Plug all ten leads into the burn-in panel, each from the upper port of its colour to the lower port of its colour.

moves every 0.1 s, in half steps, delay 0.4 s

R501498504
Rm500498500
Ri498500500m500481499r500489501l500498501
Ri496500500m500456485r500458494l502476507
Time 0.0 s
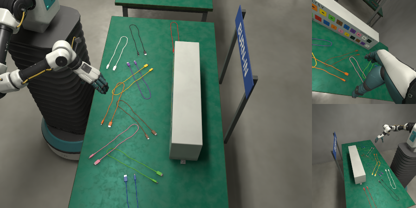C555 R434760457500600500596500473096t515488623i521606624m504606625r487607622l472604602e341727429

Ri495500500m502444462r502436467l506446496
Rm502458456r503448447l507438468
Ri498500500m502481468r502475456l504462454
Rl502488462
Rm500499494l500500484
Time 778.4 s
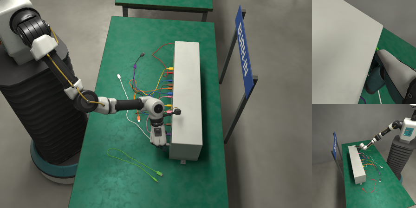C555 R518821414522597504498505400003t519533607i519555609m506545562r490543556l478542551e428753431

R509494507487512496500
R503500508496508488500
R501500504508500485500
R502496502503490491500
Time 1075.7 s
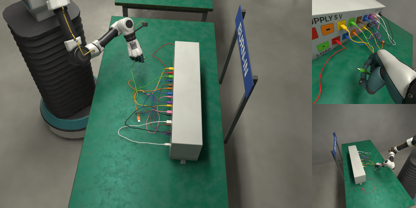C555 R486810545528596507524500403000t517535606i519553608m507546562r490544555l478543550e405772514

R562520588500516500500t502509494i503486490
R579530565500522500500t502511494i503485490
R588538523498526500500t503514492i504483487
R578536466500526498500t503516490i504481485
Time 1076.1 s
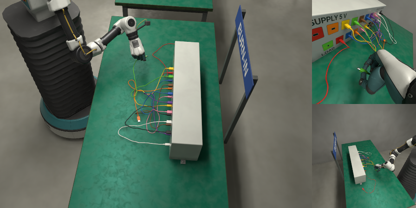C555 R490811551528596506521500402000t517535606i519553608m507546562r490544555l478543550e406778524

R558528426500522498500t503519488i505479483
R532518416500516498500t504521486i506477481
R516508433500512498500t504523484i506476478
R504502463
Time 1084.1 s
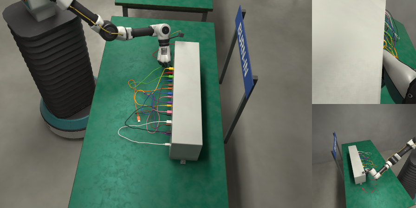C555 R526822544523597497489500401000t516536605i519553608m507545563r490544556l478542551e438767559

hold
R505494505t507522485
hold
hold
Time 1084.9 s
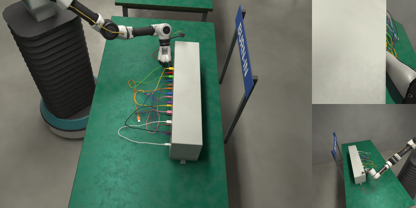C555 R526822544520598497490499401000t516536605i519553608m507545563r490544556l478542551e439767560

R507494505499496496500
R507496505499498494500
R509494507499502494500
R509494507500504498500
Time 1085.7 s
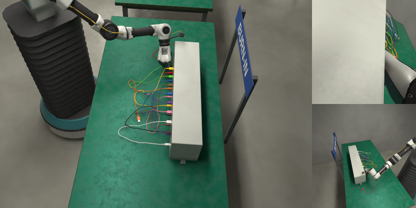C555 R527822544522597497490500401000t516536605i519553608m507545563r490544556l478542551e439767559

R511492506501498496500
hold
R509494507499498496500
hold
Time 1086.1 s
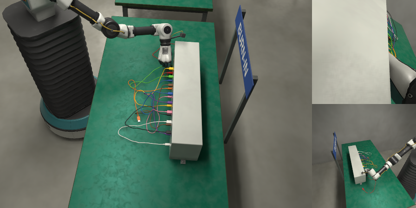C555 R527822544519598497489499401000t516536605i519553608m507545563r490544556l478542551e441765561

hold
R509494507499500496500
R511494506499500492500
R511494508499504496500
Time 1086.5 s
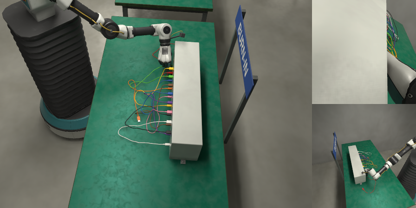C555 R527822544521598497489500401000t516536605i519553608m507545563r490544556l478542551e440766560

R511492508500504502500
R511490508503500508500
R513490506503494510500t505522484i506475479
R513490504500492502500
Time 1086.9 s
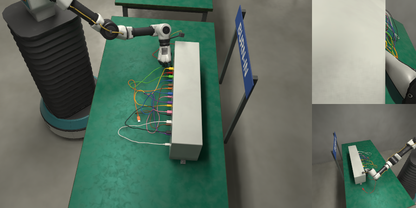C555 R527823544523597497489499401000t516536605i519553608m507545563r490544556l478542551e439767560

R513492506499492492500
R511496506498496486500
R509496509500502486500
R511494508501506496500
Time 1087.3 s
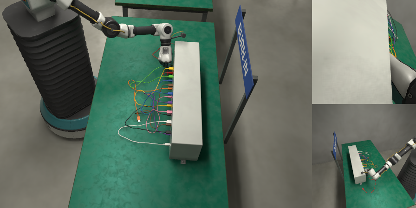C555 R527822544518598498489500401000t515536605i519554608m507545563r490544556l478542551e441764562

R511492508501506504500
R511492508501500506500
R511492508501496504500
hold
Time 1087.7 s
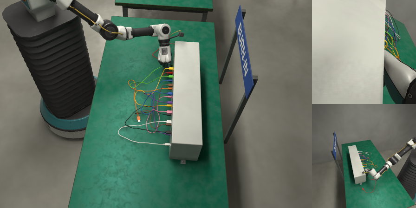C555 R527822544526597497489500401000t514537604i519554608m507545563r490544556l478542551e438767559

R511492508500496500500
hold
hold
R511492508501500496500
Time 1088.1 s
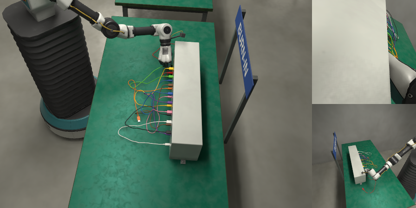C555 R527822544522598497488500401000t514537604i519554608m507545563r490544556l478542551e440765561

R512492510501502494500
R512492512499504496500
R514490512500504502500
R514490512501500506500
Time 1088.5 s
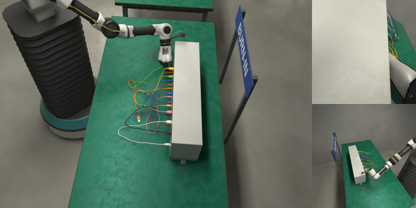C555 R528822544522598497489499401000t513538604i519554608m507545563r490544556l478542551e440765561

R514488510501494506500
R514490510500492500500
R516492510501492494500
R514492510500496490500
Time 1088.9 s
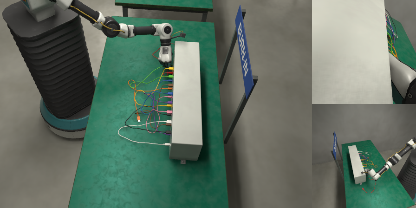C555 R528822544522597496485499401000t513538604i519554608m507545563r490544556l478542551e441764562

R510492511498502488500
R512490512499504496500
R512490512501504504500
R512490512503498504500
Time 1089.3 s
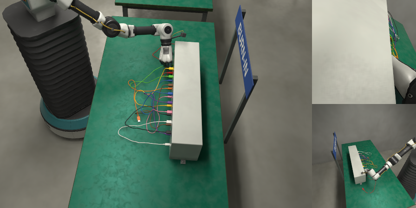C555 R528822544521598497488499401000t513538604i519555609m507545563r490544556l478542551e441764562

R512490510
hold
R512490510500496500500
hold
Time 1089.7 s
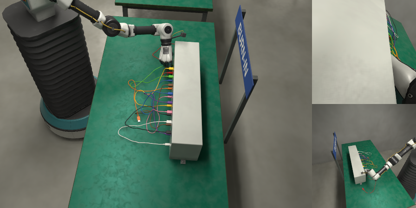C555 R529822544523597496485499401000t513538603i519555609m507545563r490544556l478542551e442764563

hold
R507492507
R503494504
R498494502500496498500
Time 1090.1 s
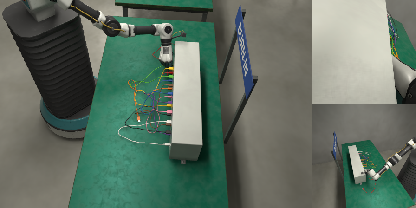C555 R529822544522597496487499401000t513538603i519555609m507545563r490544556l478542551e442764563

R498496500
R498496500
hold
hold
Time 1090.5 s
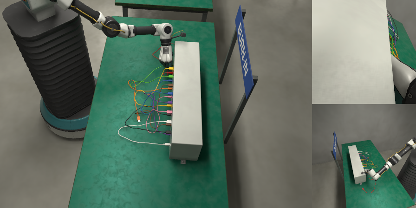C555 R528822544523597497487500401000t514538604i519555609m507545563r490544556l478542551e441764563

Rt504516490i505479484
Rt502506497i502492496
Rt500499500i500501500
Rt500497500i499503500
Rt500495501i499504499
Rt501489501i498510498m500499505r500498503l500498504
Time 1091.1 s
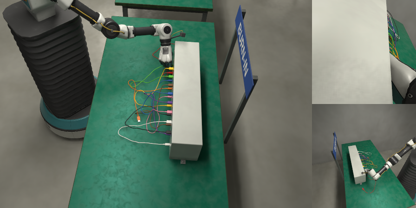C555 R528822544523597497488499401000t515538604i519555609m507545563r490544556l478542551e440766561

Rt503489502m500498507r500496504l500499503
Rt503497501i499505499m500499509r500498504l501498506
R494494501r500499503l501499503
R486486500499498496500i500499500m500501504l500500502
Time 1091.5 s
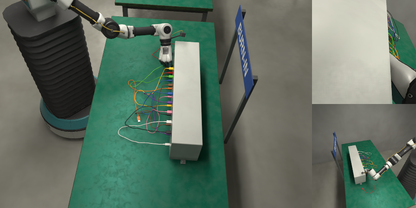C555 R528822544523597497489499401002t514535604i518558609m507545563r490544556l478542551e440766561

R476476500501498492500r500501504l500500502
R464478500500496484500r500501504
R456484501499492478500
R458490502499492478500r500500502l500500502
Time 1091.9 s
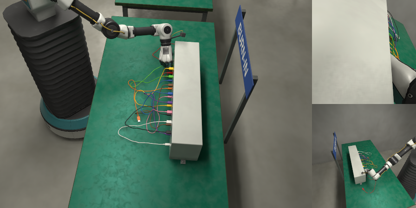C555 R528822544523597497489499401012t517527606i517566608m507543572r490541560l479539556e440766561

R468490503499494482500r500499501
R482494503m500500501
R492498501499498496500r500499501
hold
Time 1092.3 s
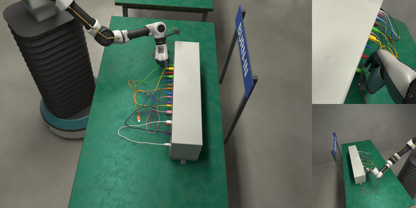C555 R523819545533594497492500400011t518529606i517566608m507544573r490541565l478539558e430773551

R500496500500500500500
hold
R494482499t500498500i500501500
R485458496
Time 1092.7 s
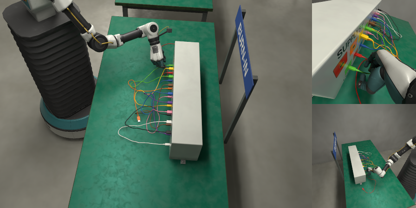C555 R519818545541591498495500400011t517529606i517566608m507544574r490540566l478539559e424777545

R474430492t499495501i499505500
R464408487
R446408480
R427426473t500499500i500501500
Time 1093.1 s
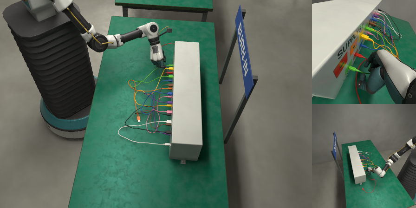C555 R519818545541591498495500400011t517529606i517566608m507544574r490540566l478539559e424776545

R415470471
R419524472
R438558479
R460562488
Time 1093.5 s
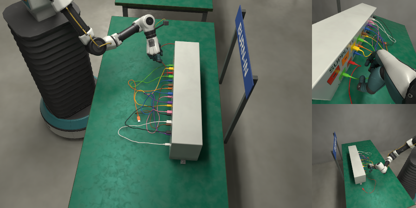C555 R512802542541591498495500400018t517524607i517570608m507544574r490540566l478539559e423773533

R479542495
R490520500
hold
hold
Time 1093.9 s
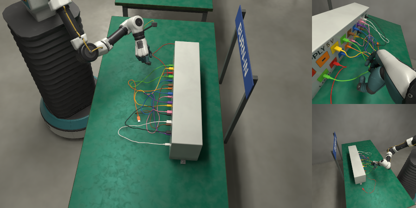C555 R497804536541591498495500400019t517524607i517571608m507544574r490540566l478539559e414769516

hold
hold
hold
R502496502
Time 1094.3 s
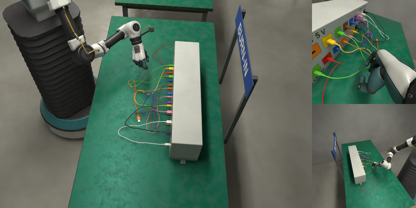C555 R494810536541591498495500400019t517524607i517571608m507544574r490540566l478539559e410771516

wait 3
B500500499
B497496489
B492490472
B487485455
B484482445
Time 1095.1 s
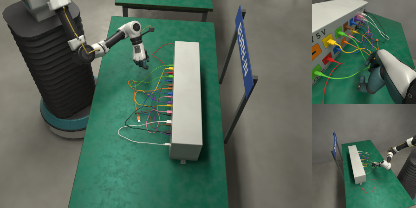C555 R494809536541591498495500400019t517524607i517571608m507544574r490540566l478539559e411770516

R495498497 B484482446
B487485456
B492491473
hold
